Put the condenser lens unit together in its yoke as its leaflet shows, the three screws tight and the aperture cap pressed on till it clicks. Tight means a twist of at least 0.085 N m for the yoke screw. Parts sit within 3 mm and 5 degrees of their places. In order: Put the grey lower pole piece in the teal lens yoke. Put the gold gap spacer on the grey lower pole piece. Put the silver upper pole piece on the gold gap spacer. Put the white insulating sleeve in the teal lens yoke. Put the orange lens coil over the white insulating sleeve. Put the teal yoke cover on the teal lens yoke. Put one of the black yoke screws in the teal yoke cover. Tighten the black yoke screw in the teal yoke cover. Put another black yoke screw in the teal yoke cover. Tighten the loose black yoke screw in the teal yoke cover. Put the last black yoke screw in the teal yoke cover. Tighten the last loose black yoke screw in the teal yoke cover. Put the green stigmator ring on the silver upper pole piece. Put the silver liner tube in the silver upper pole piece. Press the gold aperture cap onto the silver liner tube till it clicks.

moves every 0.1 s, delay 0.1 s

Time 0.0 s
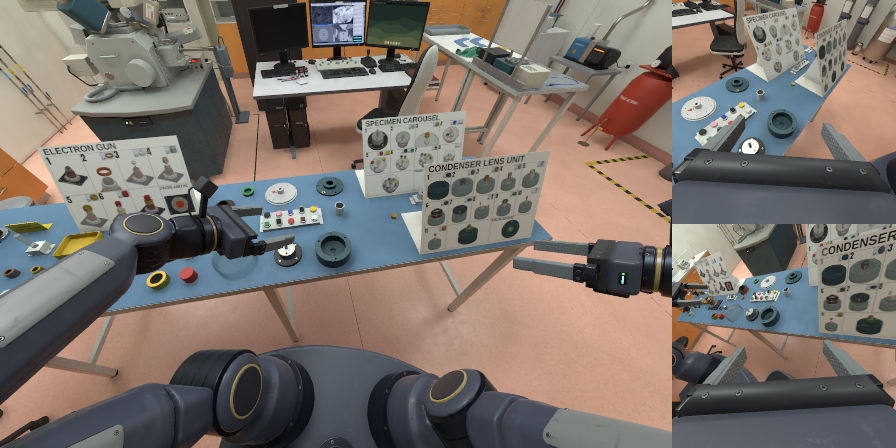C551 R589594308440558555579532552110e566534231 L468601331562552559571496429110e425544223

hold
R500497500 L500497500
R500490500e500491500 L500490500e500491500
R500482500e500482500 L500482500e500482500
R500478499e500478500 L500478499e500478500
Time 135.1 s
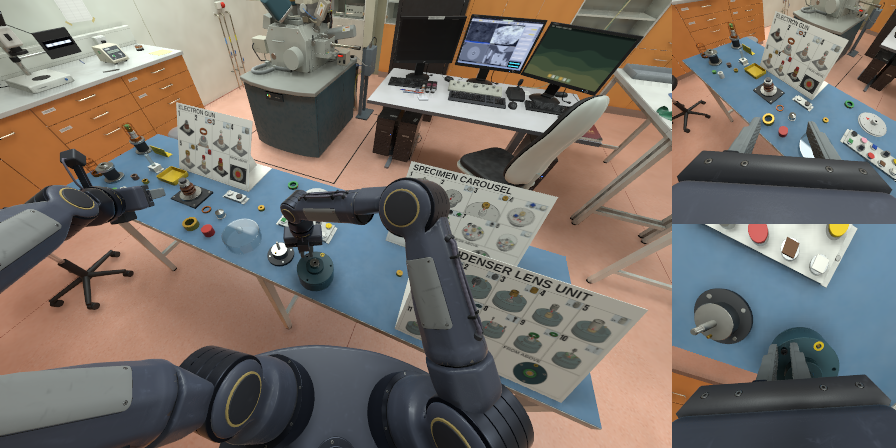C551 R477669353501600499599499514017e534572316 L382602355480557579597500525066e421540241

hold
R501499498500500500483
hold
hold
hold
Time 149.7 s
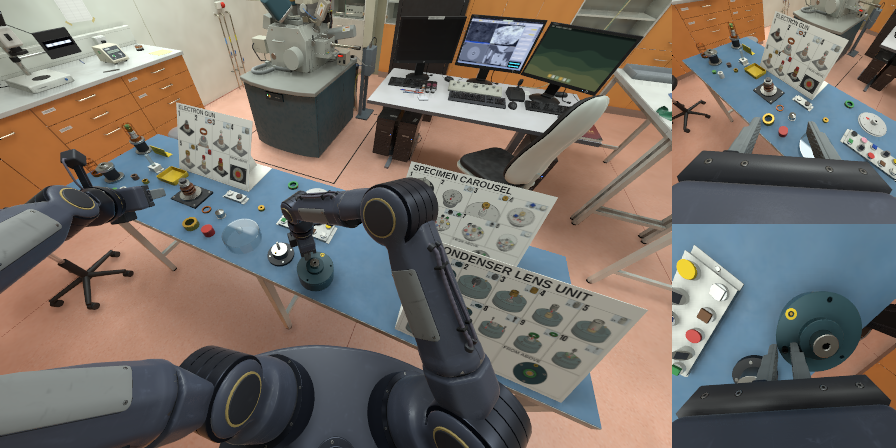C551 R477670353500600500543500410017e525568309 L382602355480557579597500525066e421540241

R501499499500447500500
R501500499500447500500
R501500499500448500500
R501500498500447500500
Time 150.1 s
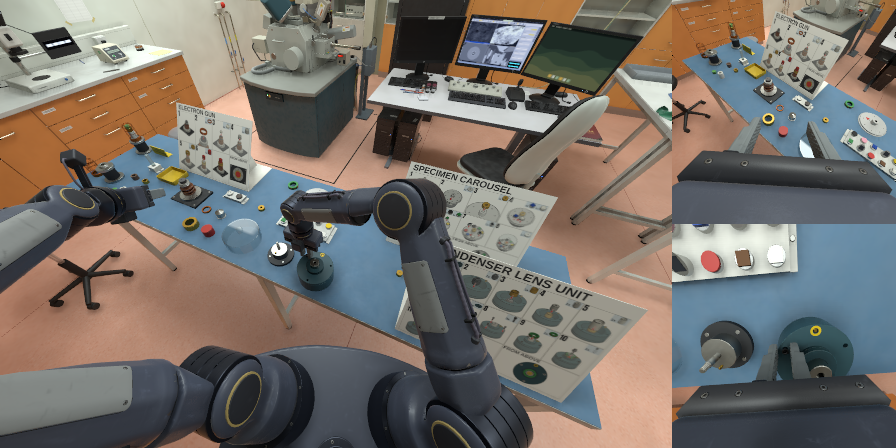C551 R477670353501600500595499469017e531571314 L382602355480557579597500525066e421540241

R501499499500446501500
R501499499499458501500
R501499499500480500500
R500499499500496500500
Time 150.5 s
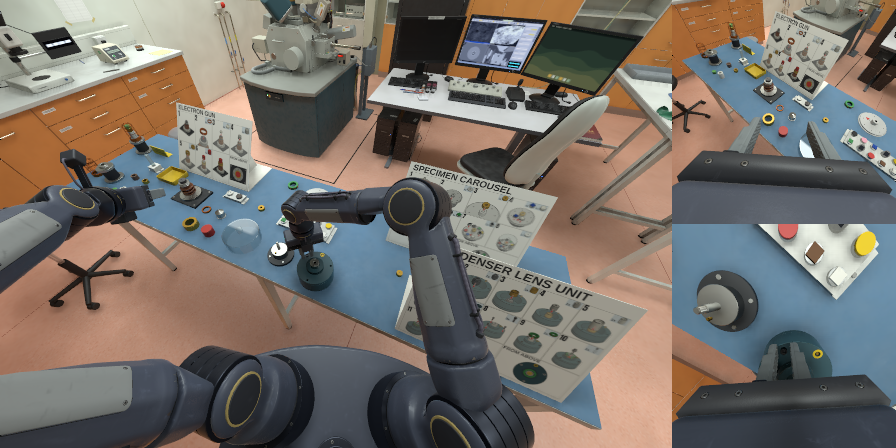C551 R477670353500600499594500535017e536574317 L382602355480557579597500525066e421540241

hold
R501500499500500500483
hold
hold
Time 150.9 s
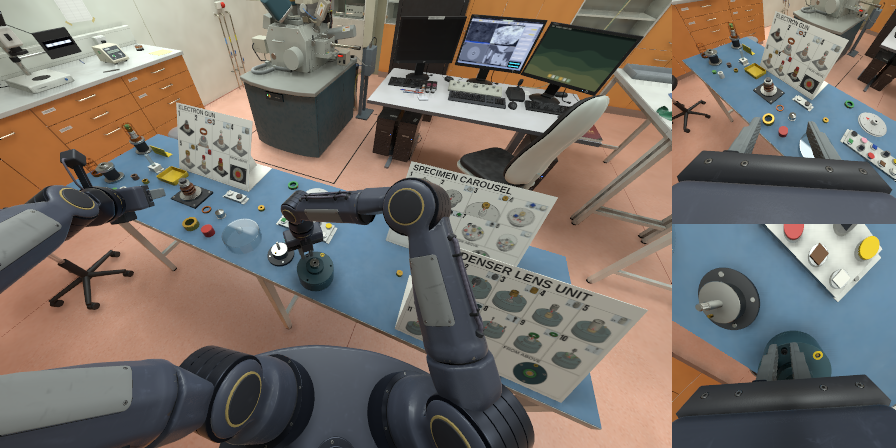C551 R477670353501600500593500536017e536574317 L382602355480557579597500525066e421540241

hold
hold
hold
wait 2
R501499499500522500500
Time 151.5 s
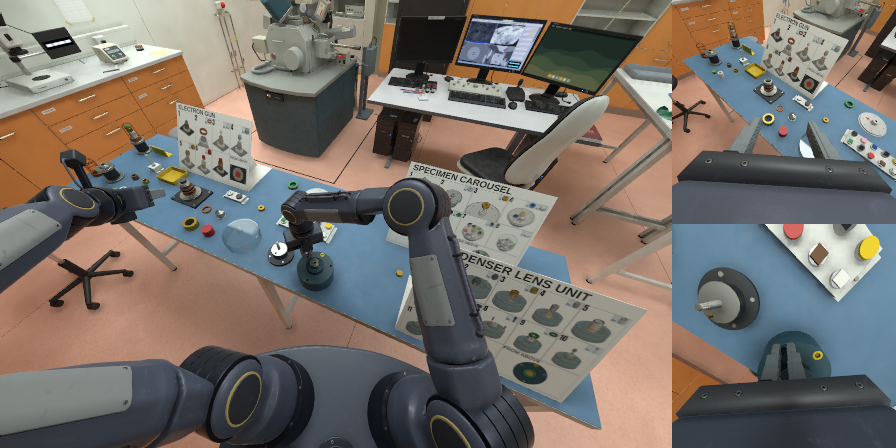C551 R477670353501600500593500536009e536574317 L382602355480557579597500525066e421540241

R501499499501543500500
R501499499501550500500e487490490
R500499499500551500500
R500499499500550500500
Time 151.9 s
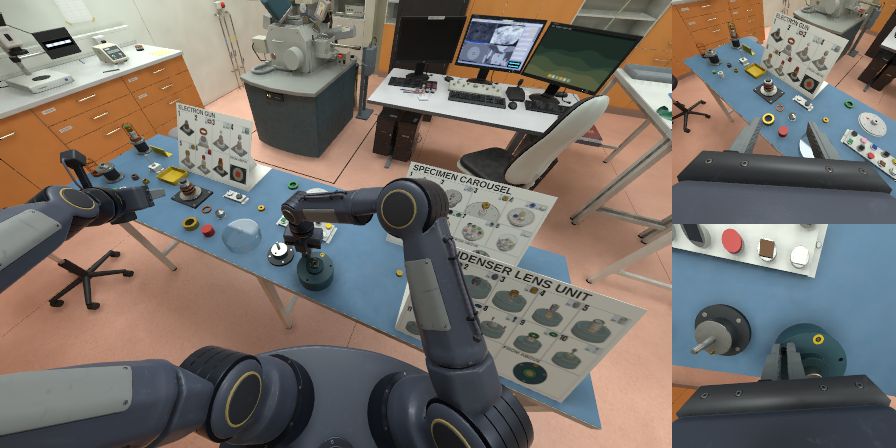C551 R477670353500600500597500476009e533571315 L382602355480557579597500525066e421540241

R500499499500550500500
R500499499501551500500
R499499499501551500500
R499499499500550500500
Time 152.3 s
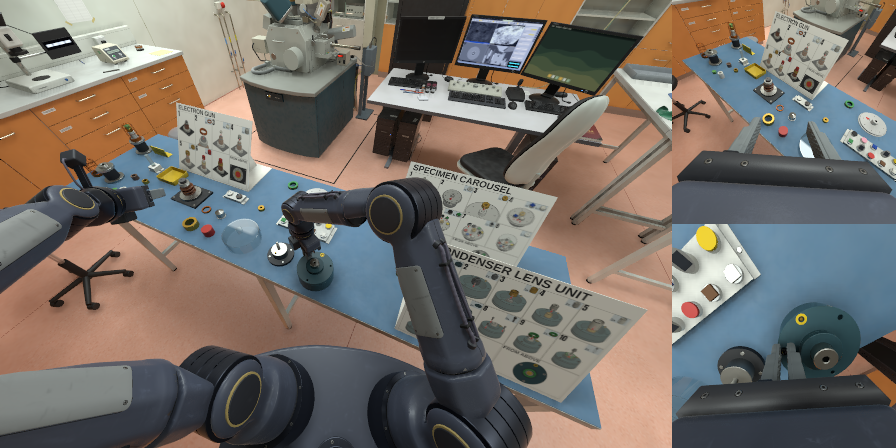C551 R477670353500600500553500415009e528568311 L382602355480557579597500525066e421540241

R499499499500551500500
R499499500501550500500
R499499500501550500500
R499499500501551500500e483498488
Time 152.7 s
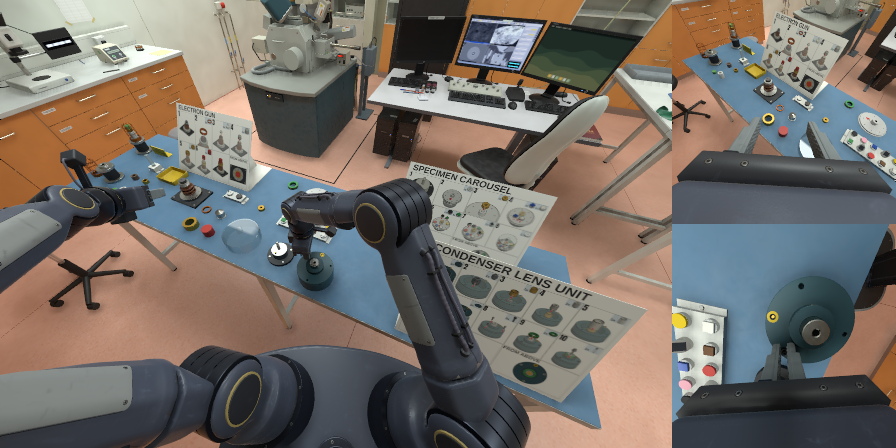C551 R477670352501600499480499402009e522567307 L382602356480557579597500525066e421540241

R499499501501552500500
R499499501501551500500
R499499501501551500500
R499499501502550500500
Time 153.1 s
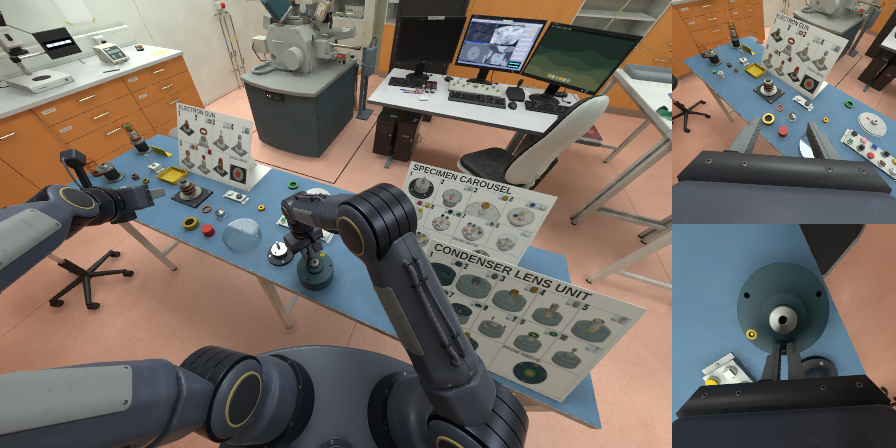C551 R477670352501600499417500445009e515566302 L382602356480557579597500525066e421540241

R500499501502550500500
R500499501502551500500
R500499501501551500500
R500499501501552500500
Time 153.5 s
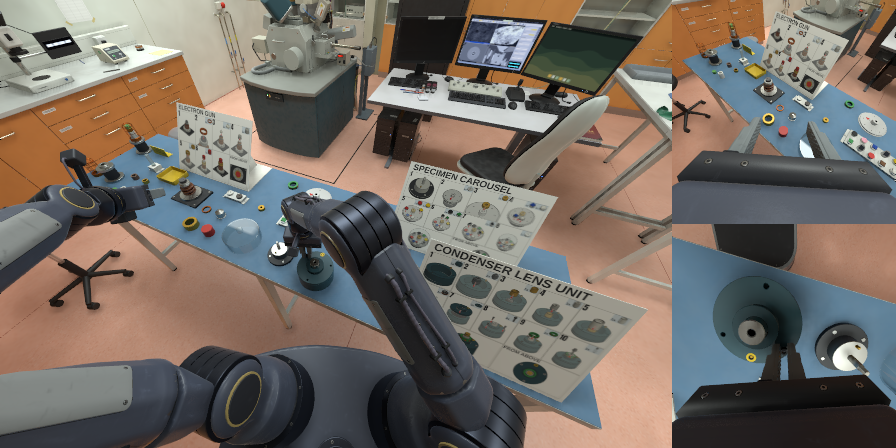C551 R477670352501600499401501517009e510566298 L382602356480557579597500525066e421540241

R500499500501549500500e483504488
R500499499501536500500
R499499499501525501500
R501499499500497500500
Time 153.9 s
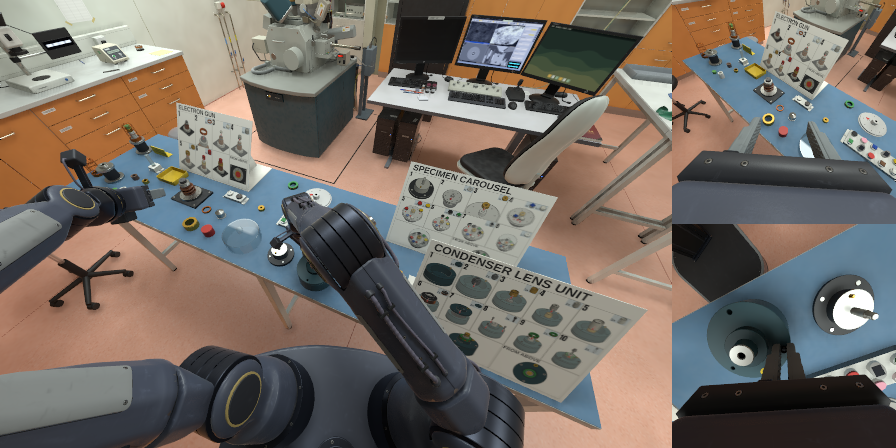C551 R477670353501600500430501572008e503568293 L382602355480557579597500525066e421540241

hold
hold
hold
hold
R501499499500503500500
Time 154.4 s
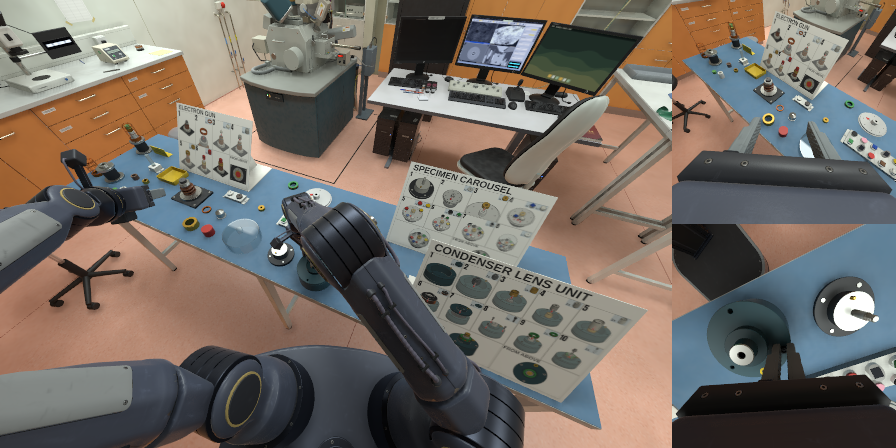C551 R477670352501600499426501567008e504567294 L382602356480557579597500525066e422540241

R501499499500507500500
R501499499500509500500
R501499499500509500500
R501499499501506500500
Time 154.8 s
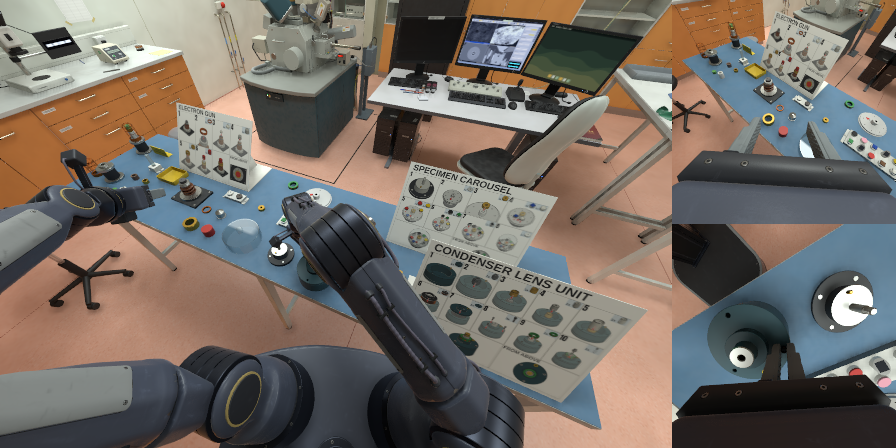C551 R477670352501600499432501574008e503568293 L382602355480557579597500525066e422540241

hold
R501499499500501500500
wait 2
R501499499500500500514
R501499499500500500510
hold
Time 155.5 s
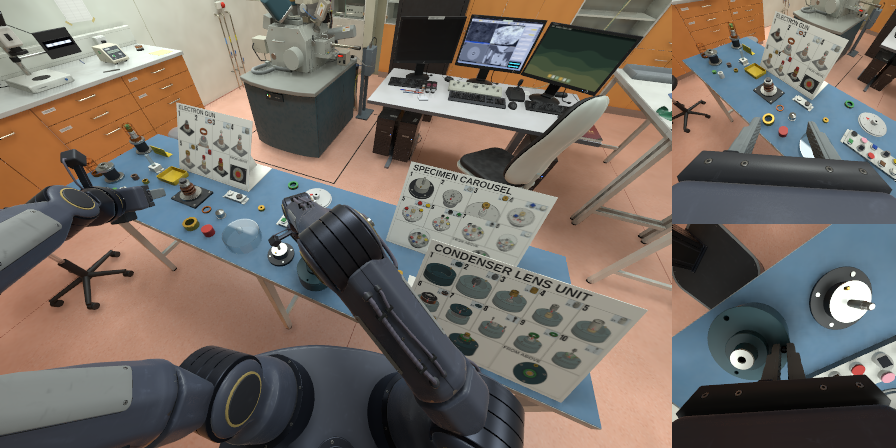C551 R477670353501600500435501576008e503568293 L382602355480557579597500525066e422540241

hold
hold
hold
R500498499
R500488499
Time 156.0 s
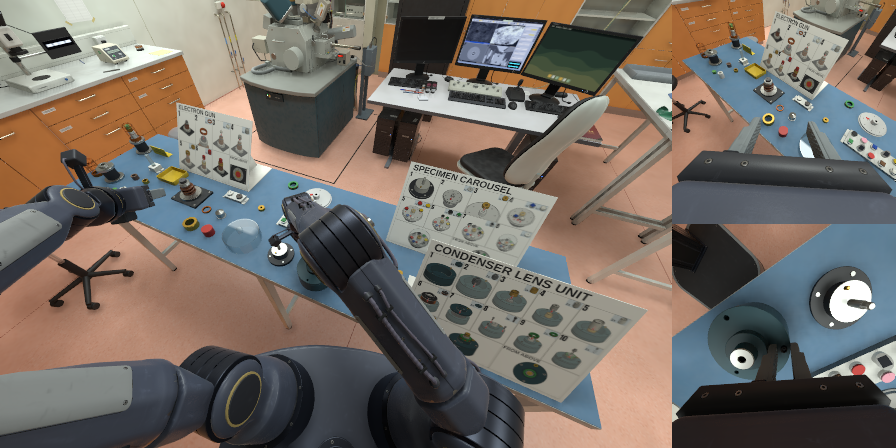C551 R477670353501600499435501576018e503568293 L382602355480557579597500525066e422540241

R501476499
R502468499
R505466499500501500508
R516467502500503500500
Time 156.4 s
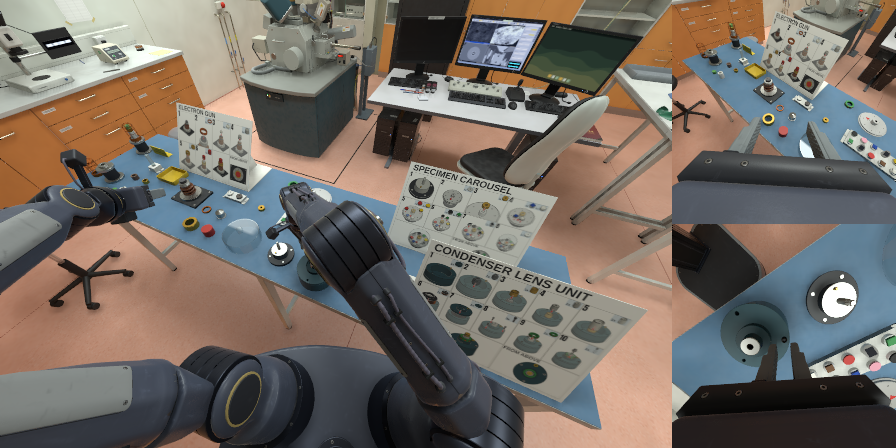C551 R477660353501600500435501576018e505564291 L382602355480557579597500525066e422540241

R529471505500506500500
R541477507500509500500
R548482508500510500500
R551483509500511500500
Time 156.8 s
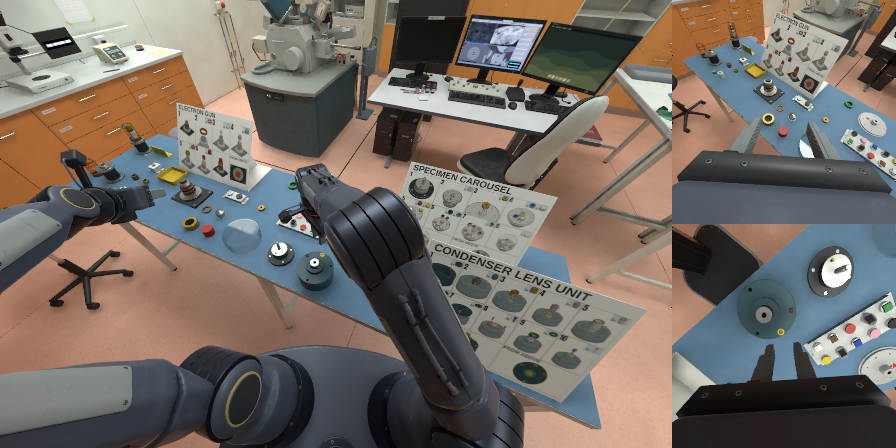C551 R491648355501600500444501583026e512556289 L382602356480557579597500525066e422540241

R550484509500511500500e519490501
R550484509500510500500
R550484509500510500500
R550484508500511500500
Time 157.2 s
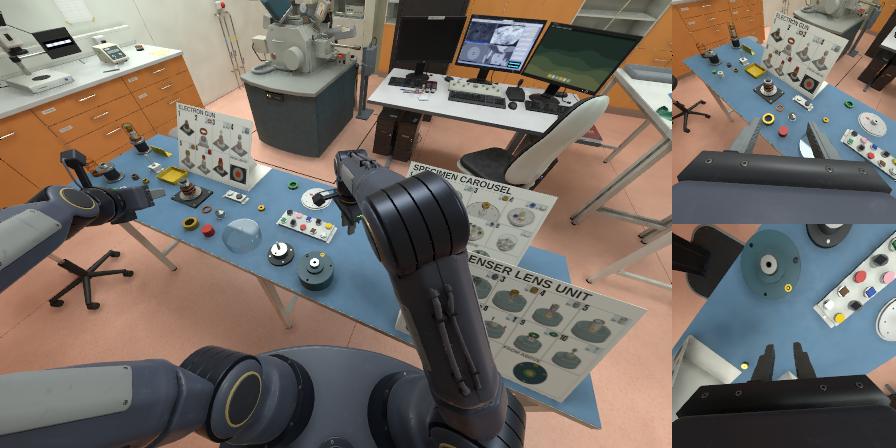C551 R513641360500600500457500591026e522551289 L382602355480557579597500525066e421540241

R551484508500511499500
R551487506500511500500
R553489504500512500500
R553493499500511500500
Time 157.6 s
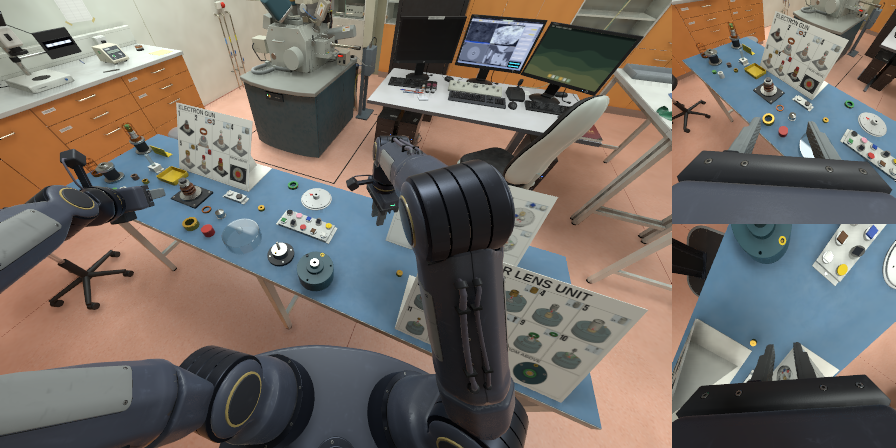C551 R535635363500600499474501596026e532548291 L382602355480557579597500525066e421540241

R554496496500512500500
R553501492500512500500
R552505489500512499500e515497501
R550509485500511499500e514498500
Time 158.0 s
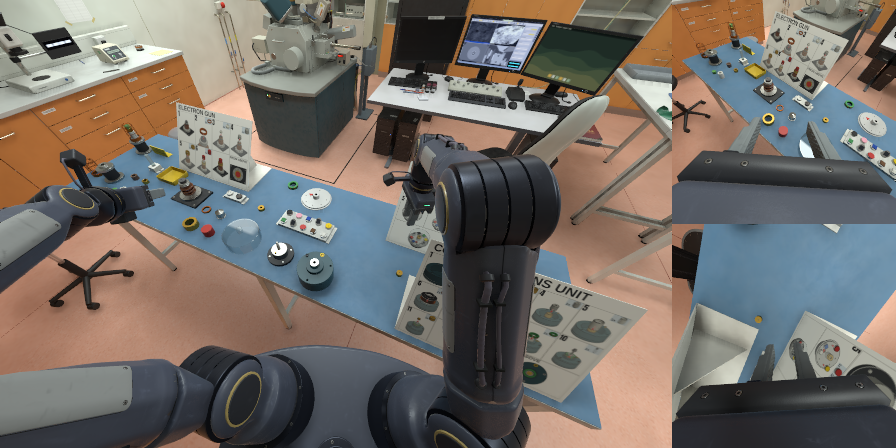C551 R558635362500600499491501600026e541546291 L382602355480557579597500525066e421540241

R549513481501511500500e517498500
R547516478501511500500
R544517478500511500500
R544518477500511500500
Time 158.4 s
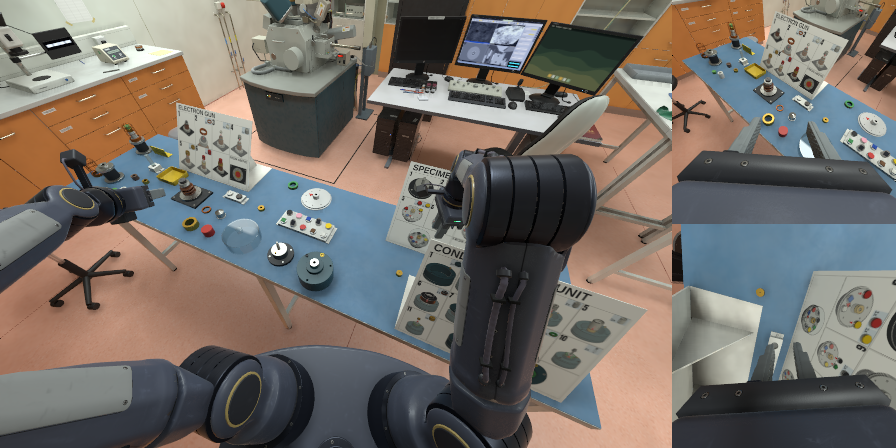C551 R578641354500600500508500600026e548545291 L382602355480557579597500525066e421540241

R546519476500511500500
R544518477500510500500
R545518476500510500500
R543518477500510499500
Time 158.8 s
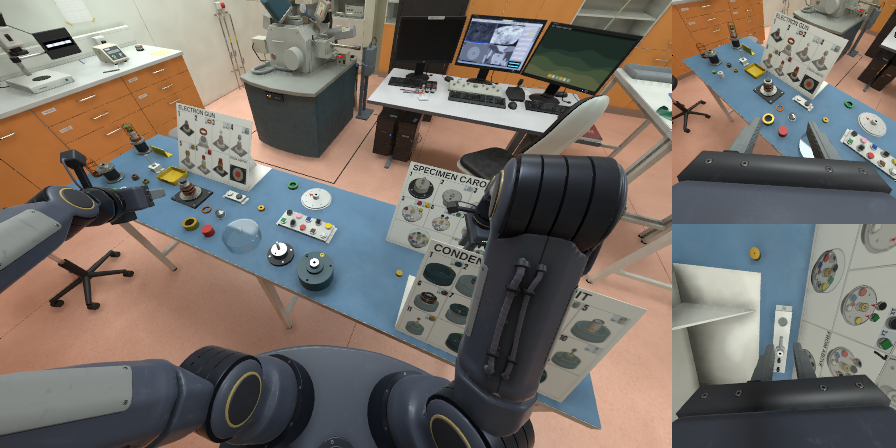C551 R598649344499600500524500597026e557546293 L382602355480557579597500525066e421540241

R544520477500511499500
R538524480500510500500
R530528483500507500500
R518529490500504500500
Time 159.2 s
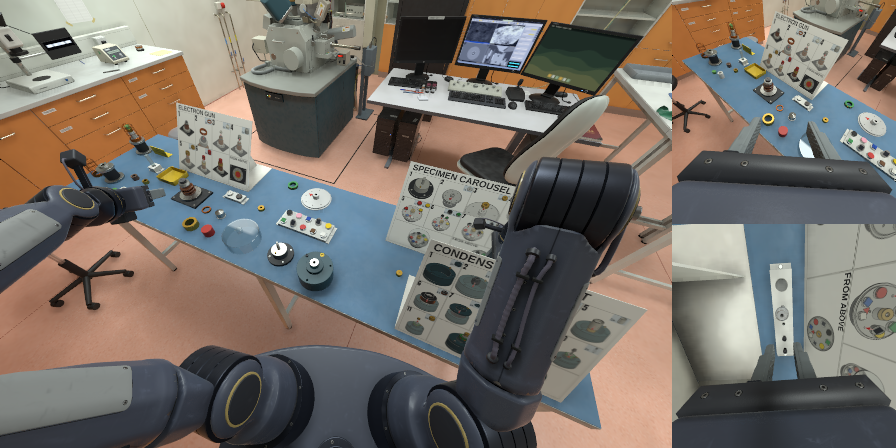C551 R615659335500600500539501592026e567550297 L382602355480557579597500525066e421540241

R507526495
R501515498
R500504499
hold
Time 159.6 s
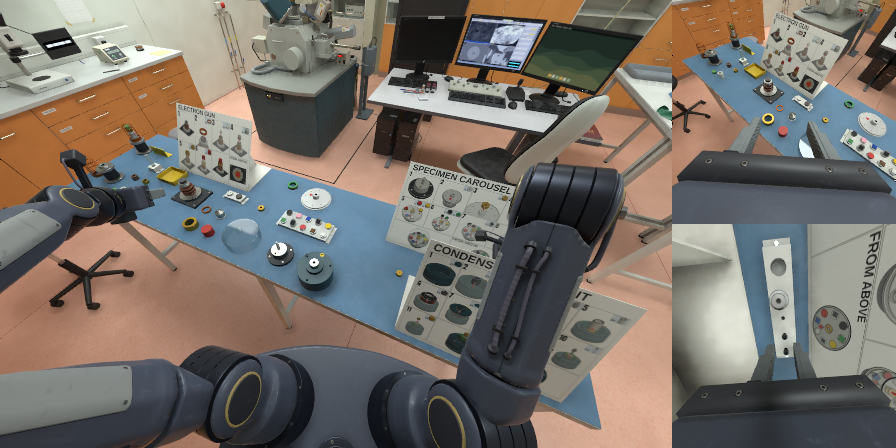C551 R618668333500600499541501591026e573555301 L382602355480557579597500525066e421540241

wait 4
R499500499
hold
hold
R500499500
